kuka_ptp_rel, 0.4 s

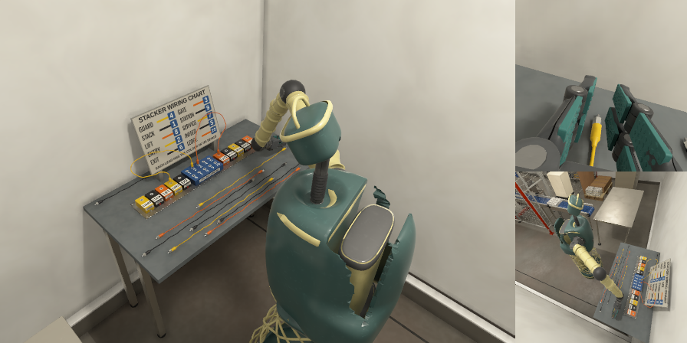R joints 117 38 -6 87 -110 -68 -28, 643 -839 921, -15 -92 -36, -99 16 0, 24. Torso joints 725. Base. Camera -263 829 2212, 42 -65 -63, -83 -55 1

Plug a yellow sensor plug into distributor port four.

PTP_REL {A1 -3.31, A2 0.16, A3 1.55, A4 -1.40, A5 0.47, A6 -0.40, A7 1.36}
GRIP(21.7)
